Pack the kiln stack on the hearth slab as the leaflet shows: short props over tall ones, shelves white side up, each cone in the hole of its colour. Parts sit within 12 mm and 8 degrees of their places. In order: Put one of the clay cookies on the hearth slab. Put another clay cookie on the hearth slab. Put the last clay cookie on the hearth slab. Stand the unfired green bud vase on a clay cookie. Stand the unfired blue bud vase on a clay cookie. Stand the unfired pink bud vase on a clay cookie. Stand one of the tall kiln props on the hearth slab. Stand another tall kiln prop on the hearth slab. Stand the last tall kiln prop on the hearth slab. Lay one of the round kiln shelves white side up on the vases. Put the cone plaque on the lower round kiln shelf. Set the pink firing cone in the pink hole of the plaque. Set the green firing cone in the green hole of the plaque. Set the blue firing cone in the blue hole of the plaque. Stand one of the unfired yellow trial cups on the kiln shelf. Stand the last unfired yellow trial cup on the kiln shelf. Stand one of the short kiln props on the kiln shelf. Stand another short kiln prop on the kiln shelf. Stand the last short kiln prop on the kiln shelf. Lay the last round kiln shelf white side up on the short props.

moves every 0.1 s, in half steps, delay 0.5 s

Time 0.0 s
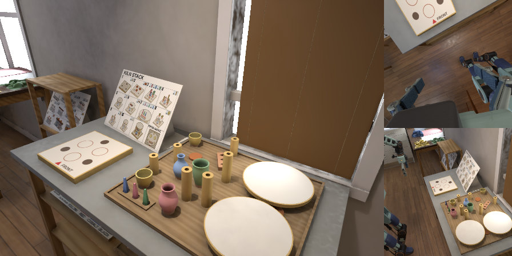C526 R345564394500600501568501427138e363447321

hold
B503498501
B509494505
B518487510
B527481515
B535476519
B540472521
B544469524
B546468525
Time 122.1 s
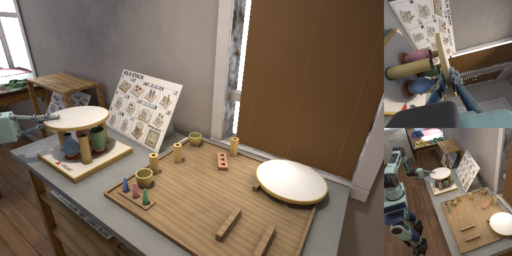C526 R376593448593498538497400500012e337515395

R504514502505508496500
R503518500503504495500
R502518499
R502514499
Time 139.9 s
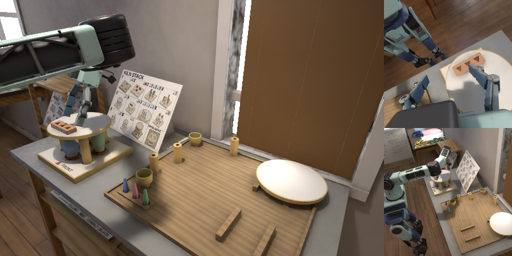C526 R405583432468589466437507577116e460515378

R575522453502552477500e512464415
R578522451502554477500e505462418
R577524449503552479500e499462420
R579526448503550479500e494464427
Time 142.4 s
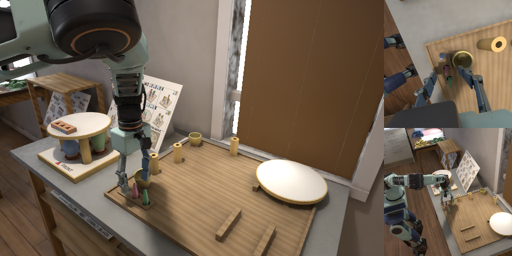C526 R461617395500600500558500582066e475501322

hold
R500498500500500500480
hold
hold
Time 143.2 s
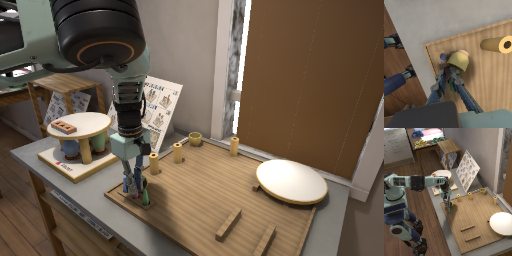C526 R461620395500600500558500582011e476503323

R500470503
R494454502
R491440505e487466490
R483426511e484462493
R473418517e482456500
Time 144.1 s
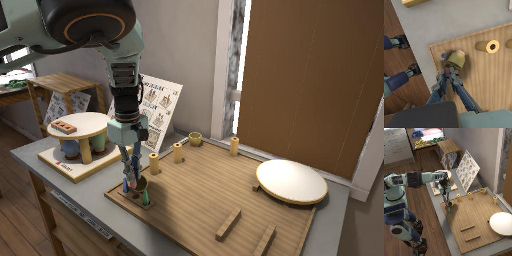C526 R460608396500600500558500582011e474496321

R423464551e483482564
R418472555e481488571
R412478557500498500500e479490578
R412482557e475494580
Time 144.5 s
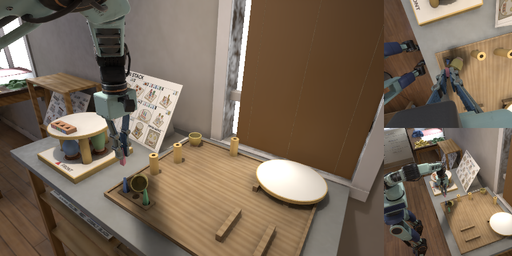C526 R451592402500600500558500582011e469487323

R415482555e473496577
R414482556e469498575
R412482557e463498575
R412482557e459500576
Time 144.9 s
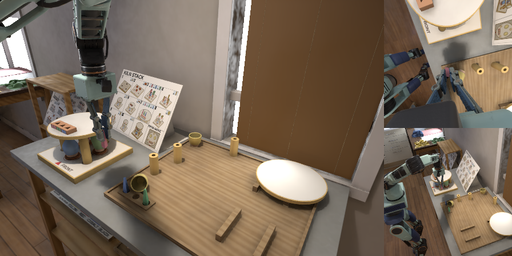C526 R433584414500600500558500582011e466482336

R414484556e456504573
R412484557e451506572
R417488556e448508569
R418490552e447512565
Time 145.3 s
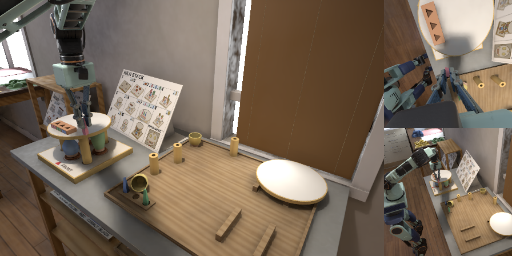C526 R413580426500600499557500582011e459481354

R435500541
R455506530
R477506516
R492506506
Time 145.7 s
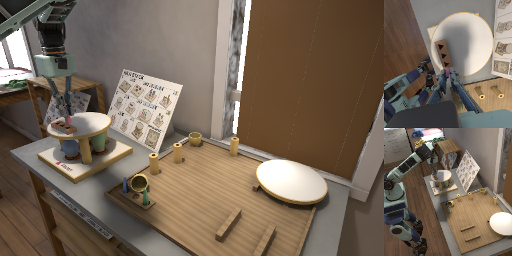C526 R394576439500600499557501582011e449482371

hold
R500500500500498500500
hold
hold
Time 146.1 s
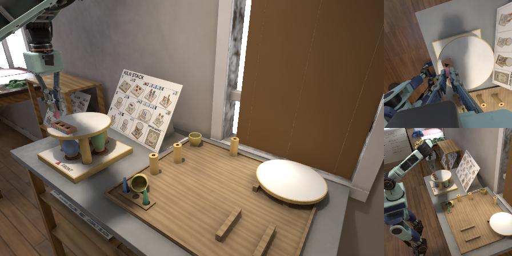C526 R381577447500600499557500582011e439484383

hold
R502502499
R500506497500498500500
R500510497500496500500
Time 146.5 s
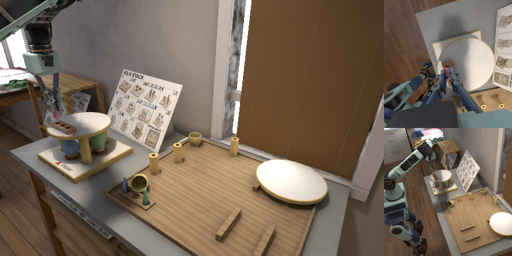C526 R381577448500600500556500583011e438485384

R502510499
R502510499
R500510497
R500508497
R500506500
R498506501
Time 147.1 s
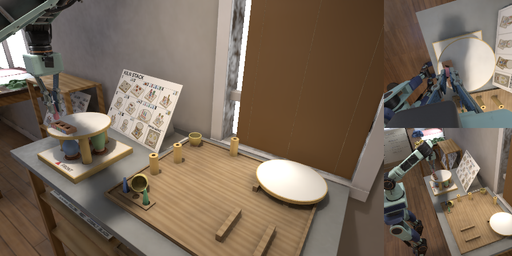C526 R381578447500600500555500583011e438485384

R497506503
R498506501
R500506500
R500506500
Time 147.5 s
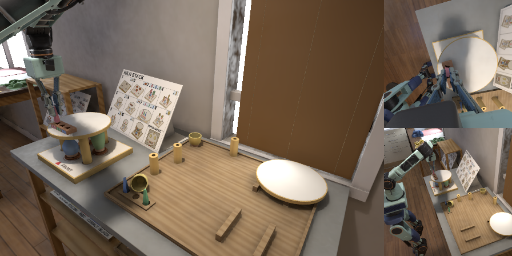C526 R381580447500600500555500584011e439486385

R500508500
R500508500
R500506500
R500504500
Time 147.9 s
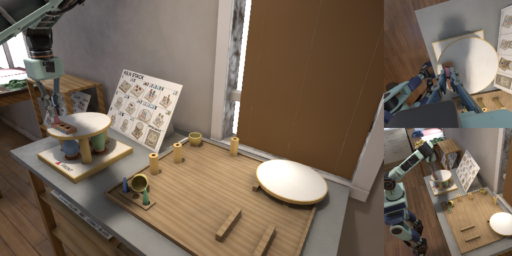C526 R381582447500600500555500584011e438486385

hold
hold
hold
R500500500500500500516
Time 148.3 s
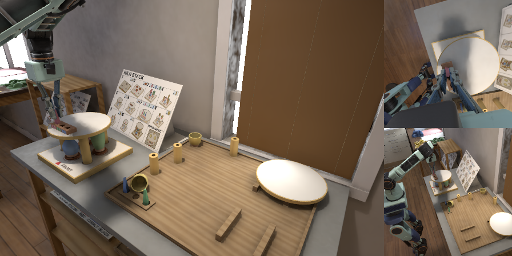C526 R381583447500600500555500584011e438487386

hold
hold
hold
hold
hold
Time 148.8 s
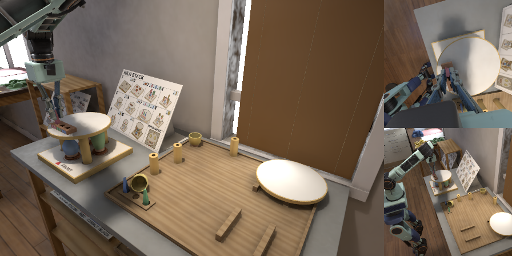C526 R381584447500600500555500584011e438487386

R500490500e504502499
R500476500
R503462497
R508450494
R524454485
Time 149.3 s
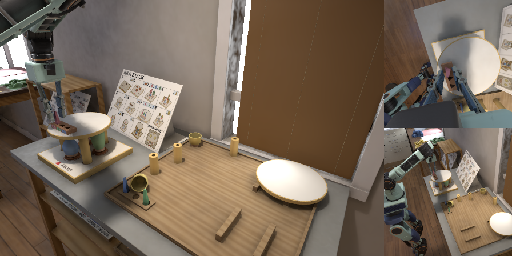C526 R381584447500600500555500584027e438487386

R545474470e532484458
R565496459e548490448
R577514452e551494439
R582526448e553498435
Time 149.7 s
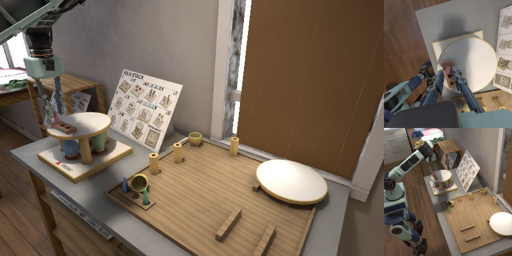C526 R381579447500600500555500584027e439486384

R582530445498502501500e549500434
R579528448e544502435
R579528448e542504434
R580528446499502498500e538506432
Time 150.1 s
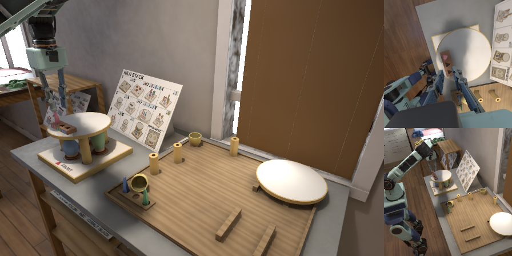C526 R390573441500600500555500584027e445481375

R579530448e533508434
R580530446e530510433
R580528449e528510433
R582530448500502500500e523510431
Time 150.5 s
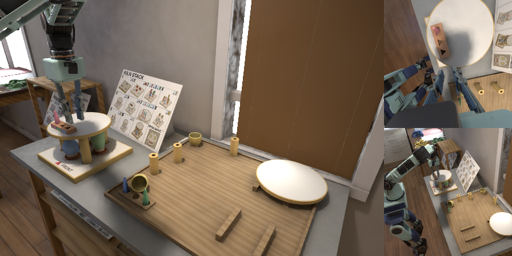C526 R408579429499600500556500583027e456481360

R579530448e519512432
R580530446e518514431
R579528448e515516436
R580528449e511516439
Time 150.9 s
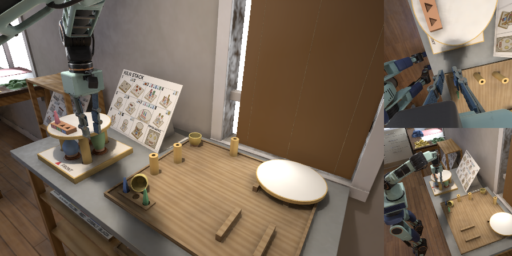C526 R426585417500600500556500583027e464483344

R582530448499502498500e508518441
R576530450e506518448
R571532454e506518454
R557532463e506518464
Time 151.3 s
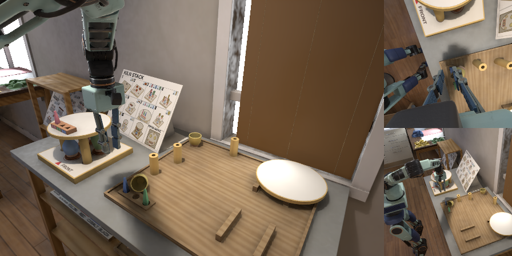C526 R444592406499600500557500582027e469486329

R533528478
R515522490
R506512498
hold
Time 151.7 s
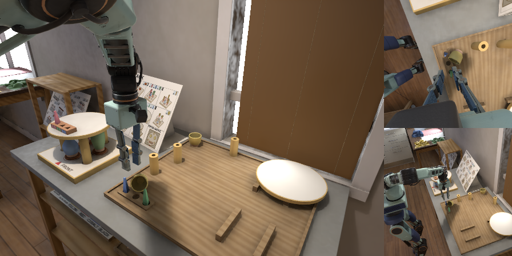C526 R462599394499600500558500582027e471490315

hold
R499500498
hold
hold
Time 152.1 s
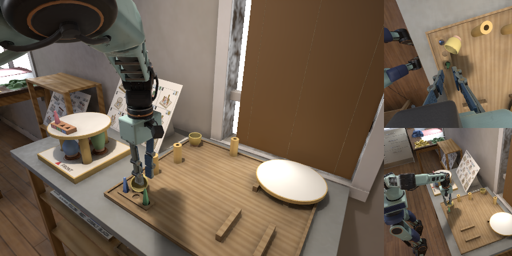C526 R470605389500600500558500582027e472494310

R500518500
R500538500
R498552501
R498554501e515536508
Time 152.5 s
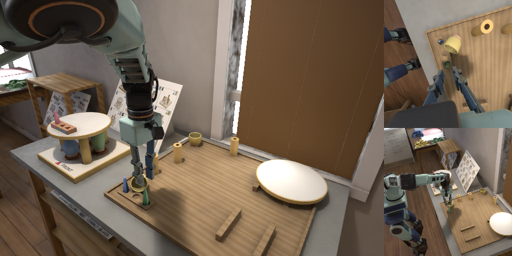C526 R471605388500600500558500582027e472494311

R500546500503500500500
R500532500
R500516500
R500508500
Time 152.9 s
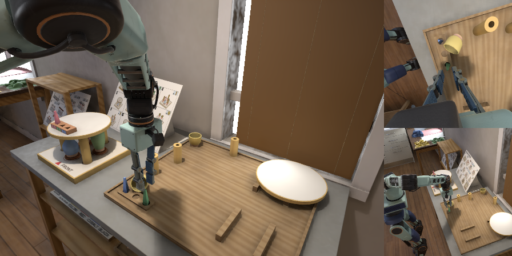C526 R471611388500600500558500582027e473496312

hold
hold
hold
R500500500499500498473
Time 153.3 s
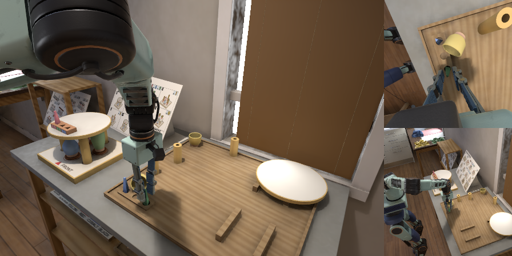C526 R470620388499600500558500582027e475503313

hold
R500500500500500500500
hold
hold
hold
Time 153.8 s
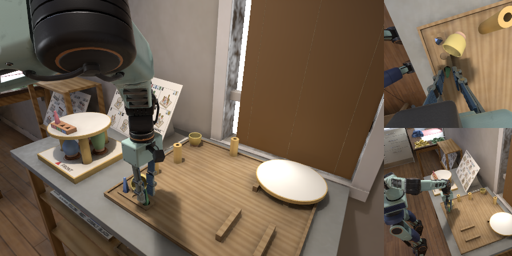C526 R471620388500600501558500582027e476503314

hold
hold
R498486501
R497470503
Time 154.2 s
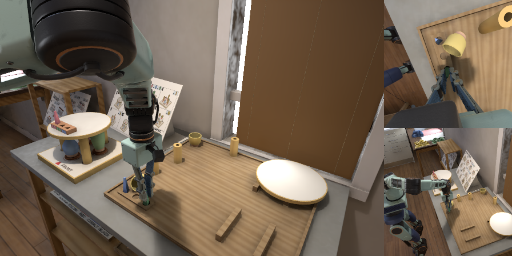C526 R471620388500600500558500582011e476503314

R494454505
R488442507e488470492
R476434515e487468497
R465434524e485462510
R452436532e485462523
R439442540e487468534
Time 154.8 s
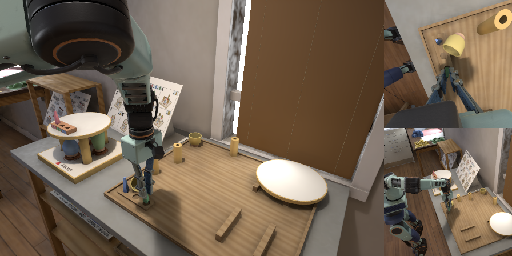C526 R470617389500600500558499582011e475501314

R430452547e488472549
R421460552498498501500e489478559
R417468553e488482564
R414472556501498502500e486486568
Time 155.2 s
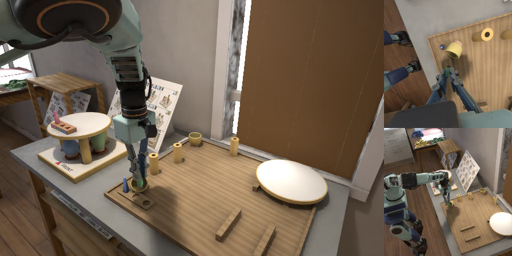C526 R465603392500600501558499582011e472493314

R417476556e483488571
R418476555e480490573
R417476556e478492573
R418476555500498500500e473494574
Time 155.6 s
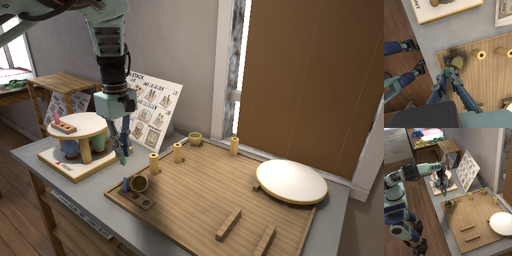C526 R450592402500600500557500582011e469486324

R415476555e467496576
R417476556e463496572
R414476559e459498573
R417478556501498502500e458500571
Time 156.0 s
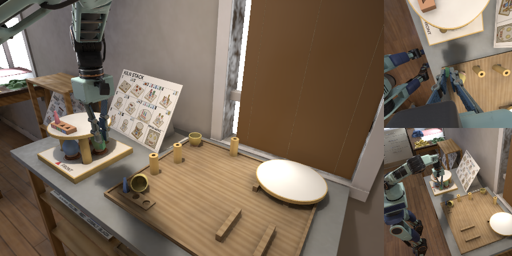C526 R431586414500600500557500582011e465483340

R417482553e455504568
R423486551e454508564
R436494542e461510553
R453502531502500499500e471510540
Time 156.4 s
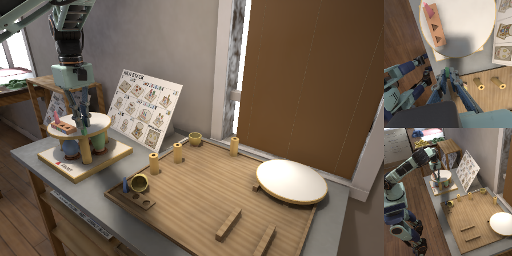C526 R412581427500600500556500583011e458481357

R476506515e485506520
R493504504
R500502500
hold
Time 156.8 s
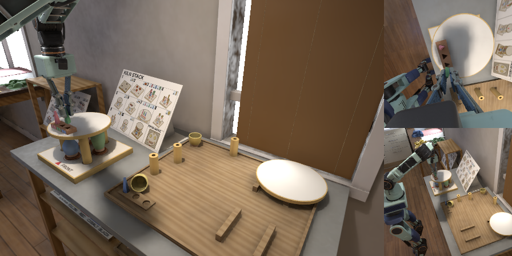C526 R394577439500600500555500583011e448482373

hold
hold
hold
R500502500
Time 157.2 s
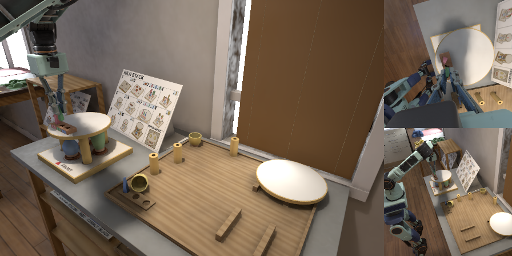C526 R387577443500600500555500583011e443484379

R502506499
R502510499
R502512499
R500512497
R500510497
R500508500
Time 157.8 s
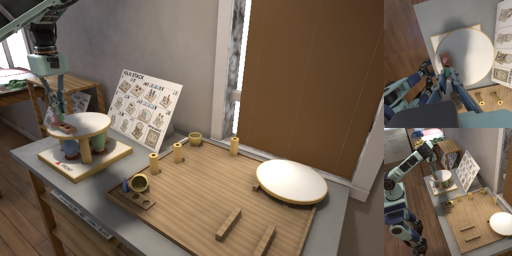C526 R388578443500600500555500583011e443484379

R500508500
R498506501
R498506501
R500506503
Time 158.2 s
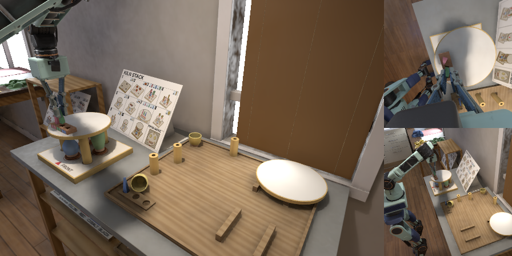C526 R388580443500600500555500583011e444484379

R498506501
R500506500
R500506500
R500506500
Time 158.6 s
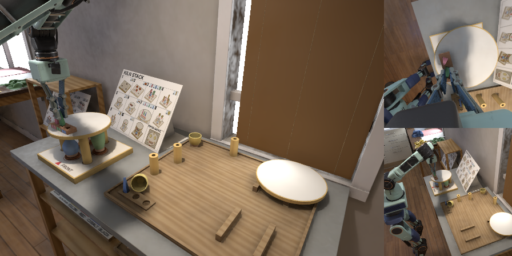C526 R388582443500600500555500583011e444485380

R500506500
R500506500
hold
R500500500
